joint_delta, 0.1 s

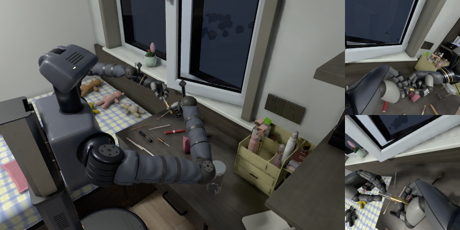R joints 69 25 -63 98 81 -61 82, 509 95 214, -43 75 -49, 87 22 -44, 2, tips 18 34 107, 19 56 108, 6 45 63, -10 43 56, -22 42 51. L joints 96 72 -97 118 103 -26 56, 513 146 260, -6 -83 -55, -100 6 2, 6, tips 15 -34 124, 23 -55 126, 6 -55 125, -10 -42 58, -22 -41 53. Torso joints 604. Base. Camera -37 -742 880, 46 68 -57, 83 -56 0

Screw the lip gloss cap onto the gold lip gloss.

R502485509455568473452498t501507497i501493496m500500500r500500500l501500500 L328503660472660521187494t500493498i499504499m500503498r500500500l501501501 B500500500
